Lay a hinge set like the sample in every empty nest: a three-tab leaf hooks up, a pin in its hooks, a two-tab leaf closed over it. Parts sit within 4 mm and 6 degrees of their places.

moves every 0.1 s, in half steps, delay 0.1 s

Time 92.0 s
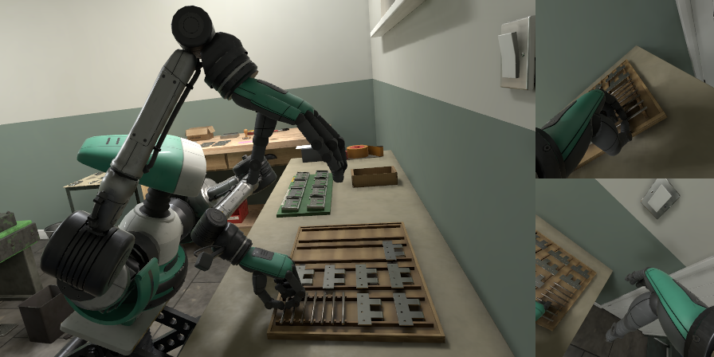C514 R503531379500600501599500484096t515488623i521606624m504606625r487607622l472604602e429550372 L494608417520598497404520518000t517462606i519446608m506456573r490460566l479461559e480560506

L500482500m500500497r500500497
L499468504m500500497r500500497l500500498
L502460514m500500497l500500498
L508460535m500500497r500500497l500500498e505478537
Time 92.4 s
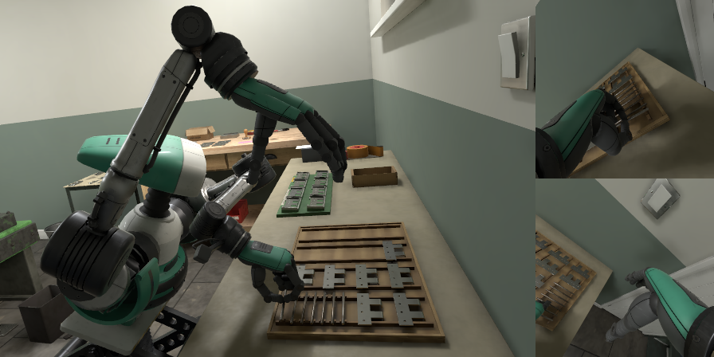C514 R503531378500600501599500484096t515488623i521606624m504606625r487607622l472604602e429550372 L494603418519598497404520518000t518461606i519446608m507456569r491460561l479461555e480558508

L514466560m500500497r499500497l500499498e513478558
L521476585e521484587
L525488604m500500497r500499498l500499498
L526494610500500502500
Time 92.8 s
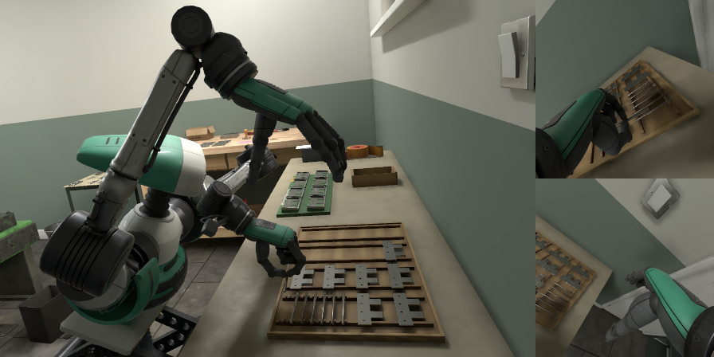C514 R503532379500600501599500484096t515488623i521606624m504606625r487607622l472604602e429550372 L498597434520598496404520518000t518461606i519446608m507456566r490460559l478460553e484555525

L524498612
L524500610498500502500m500499500r499498499l500499499e503512617
L524500610e491510620
L526498610
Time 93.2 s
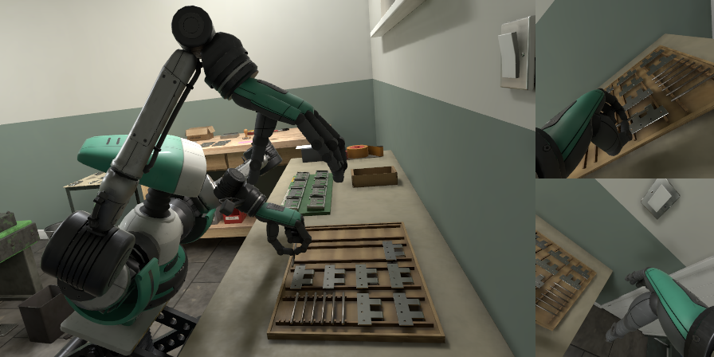C514 R503531379500600501599500484096t515488623i521606624m504606625r487607622l472604602e429550372 L503597458519598494404520518000t518461606i519446608m507455564r490458557l478459552e484558550

L526498610500500502500
L526500610498500502500
L524500610e453538617
L524500610500500502500e442536605
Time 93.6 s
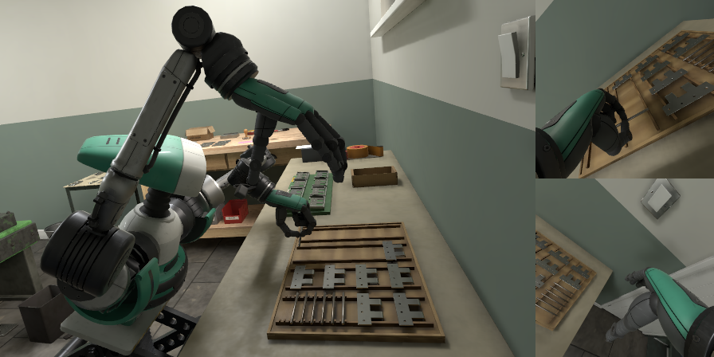C514 R503531379500600501599500484096t515488623i521606624m504606625r487607622l472604602e430550372 L509597482519598493404520518000t518461606i519446608m507455565r490457557l478458552e477565575

L526498608498500502500e433542600
L526496608e423542593
L526498610498500502500
L526498608498500502500
